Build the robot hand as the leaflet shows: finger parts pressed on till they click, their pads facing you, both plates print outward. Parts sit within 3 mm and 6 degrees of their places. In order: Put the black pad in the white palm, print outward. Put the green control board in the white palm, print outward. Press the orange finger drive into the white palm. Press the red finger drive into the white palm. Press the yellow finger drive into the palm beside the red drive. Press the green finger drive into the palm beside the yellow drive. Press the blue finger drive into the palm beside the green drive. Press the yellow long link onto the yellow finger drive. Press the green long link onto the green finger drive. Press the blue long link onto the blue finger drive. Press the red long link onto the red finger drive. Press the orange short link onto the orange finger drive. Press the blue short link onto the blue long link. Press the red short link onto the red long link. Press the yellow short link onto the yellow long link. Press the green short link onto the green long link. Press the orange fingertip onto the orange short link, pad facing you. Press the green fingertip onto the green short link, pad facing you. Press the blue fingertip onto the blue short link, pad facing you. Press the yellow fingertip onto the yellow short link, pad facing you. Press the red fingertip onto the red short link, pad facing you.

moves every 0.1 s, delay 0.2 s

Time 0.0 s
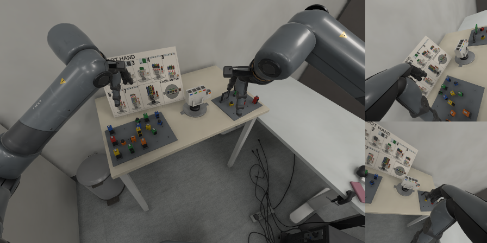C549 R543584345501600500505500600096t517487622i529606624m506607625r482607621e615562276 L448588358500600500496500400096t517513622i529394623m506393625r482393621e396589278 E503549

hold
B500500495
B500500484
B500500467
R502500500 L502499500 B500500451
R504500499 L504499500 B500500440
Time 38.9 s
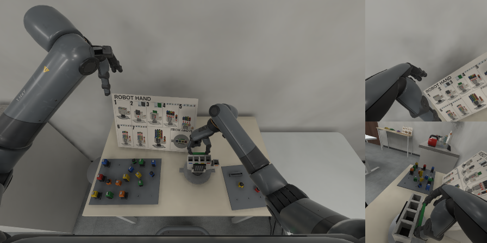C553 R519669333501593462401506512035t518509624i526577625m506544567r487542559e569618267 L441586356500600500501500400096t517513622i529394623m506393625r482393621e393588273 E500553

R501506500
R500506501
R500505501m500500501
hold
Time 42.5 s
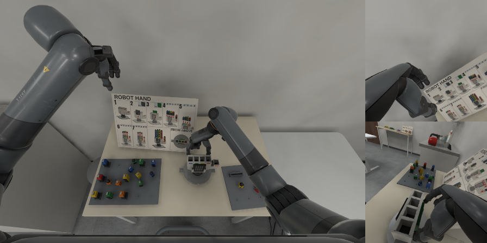C553 R519672333501593463401506513047t517503624i527588625m506544573r487540565e569618267 L441586356500600500501500400042t517484624i526427625m506426625r487460567e393588273 E500553

Rm500500501 Lt500500499i500502500m500502500r500500499
R500500500 Lt500498500i500501500m500501500
L500502498t501487498i500505499m500505499r500500499
L499510491t500499500i500499500m500501500r500500501
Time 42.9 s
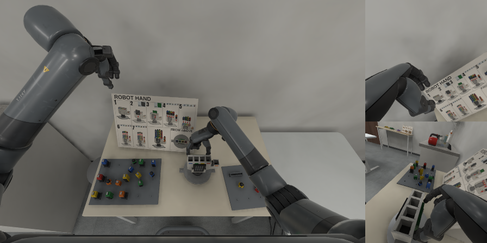C553 R519672333501593463401506513046t517504624i527589625m506544574r487540566e569618267 L441586356500600500501500400035t517480623i526429625m506428624r487460566e393588273 E500553

L497521482t500501500m500499500r500500501
L496534472t499506501
R500496500501501500500 L496544466500499500500
R501483504502504500500 L495548463
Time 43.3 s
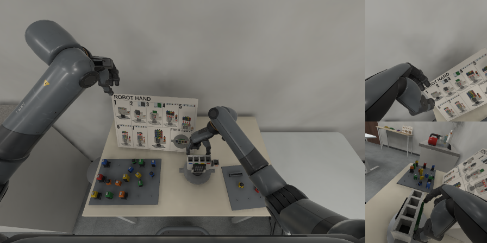C553 R519672333500593463401506513046t517504624i527589625m506544574r487540566e569618266 L441595349499600500501500400032t517477623i526429625m506429624r487460567e391593263 E500553

R507470508502509500500 L495550462
R527470502504517500500 L496551462
R548477493506524499500 L496552461499499500500
R561486486507528498500 L496551460
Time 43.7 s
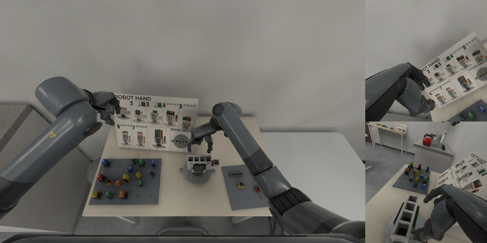C553 R524662335495594467404505527046t517504624i527589625m506544574r487540566e574619261 L439617333499600500502500400033t517478624i526428625m506428624r487460567e389599238 E500553

R565492483507529497500e517506441 L496550461
R566496482506528497500e510503443 L496551461
R565497483505528496500e506499448 L495552462500499499500
R564497484505528495500e502497453 L494552463
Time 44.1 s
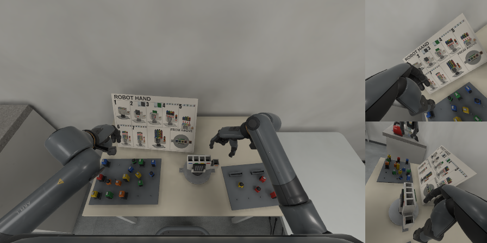C553 R550657329487597481423502564046t517504624i527589625m506544574r487540566e581622237 L436639316499600500503500400033t517478624i526428625m506428624r487460567e391598215 E500553

R564496484505528494500e498496458 L495552463
R564496483504528493500e494495464 L496551462
R564496483503528493500e491496470 L496549464
R563496484503527493500e490497477 L497545474500499500500
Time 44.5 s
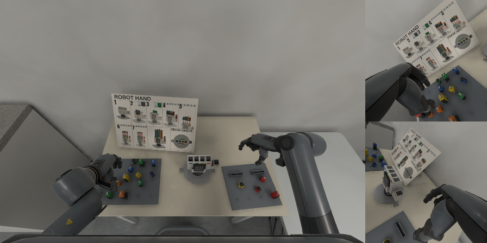C553 R582655321491599495462501592046t517504624i527589625m506544574r487540566e581620218 L434665297500600500503500400033t517478624i526428625m506428624r487460567e398595196 E500553

R559499486502526493500 L499537486
R544508490501521494500 L500521495
R527516494500515495500 L500507499
R513513497500508497500
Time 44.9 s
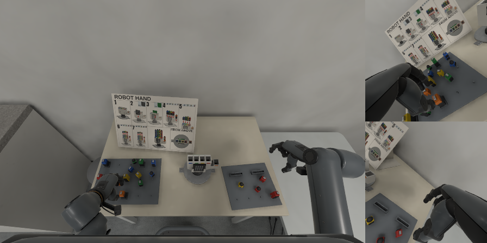C553 R604656316498600500496500600046t517504624i527589625m506544574r487540566e576619210 L434677292500600500504500400033t517478624i526428625m506428624r487460567e406597190 E500553

hold
hold
hold
L500509500500501500500
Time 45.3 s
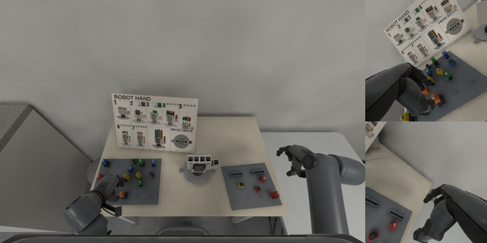C553 R607658316500600500500500600046t517504624i527589625m506544574r487540566e575620210 L434677292500600500504500400033t517478624i526428625m506428624r487460567e406597189 E500553

L501518500500502500500
L501522500501502500500
L500520501t500496500i500502500m500502500
L500512500t500490500i499508500m500508500
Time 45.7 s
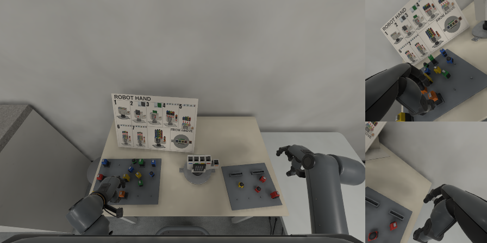C553 R607658316500600500500500600046t517504624i527589625m506544574r487540566e575620210 L434684292500600500502500400033t517478624i526428625m506428624r487460567e408599190 E500553

L500504499t500488500i499512500m500511500
Lt500498500i500501500m500501500
L500500500t501494498i500501499m500501499r500500499
Lt501489496i500503498m500503498r500500497
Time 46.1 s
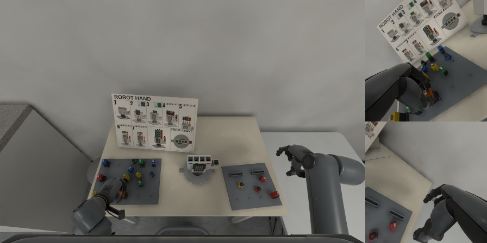C553 R606658316500600500500500600046t517504624i527589625m506544574r487540566e575620210 L434687292500600500502500400021t517471624i525434625m506434625r487460567e409601191 E500553

L501497501t501487496i500506498m500505498
L505484502t501490497m500506498r500500497
L512471503i499506499r500500497e491493501
L531469508r500500497
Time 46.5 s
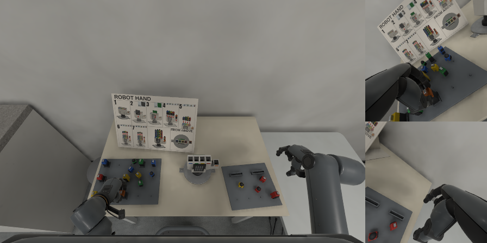C553 R607658316500600500500500600046t517504624i527589625m506544574r487540566e575620210 L436682292500600501502501400018t517468623i525434624m506434624r487460563e409600190 E500553

L550474514500501500500r500500497
L559476518
L560477519r500500497
L560477518500501500500e529530527
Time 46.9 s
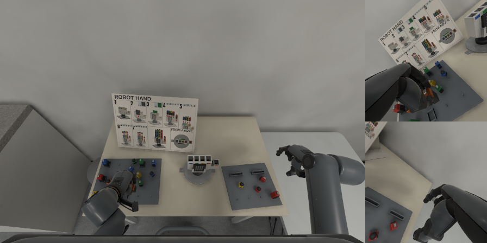C553 R606658316500600500500500600046t517504624i527589625m506544574r487540566e575620210 L457671298500600501501501400018t517469623i525435625m506435624r487460560e414607195 E500553

L560477517
L560477517500501500500r500499499
L560477518500502500500
L561477518e530519545
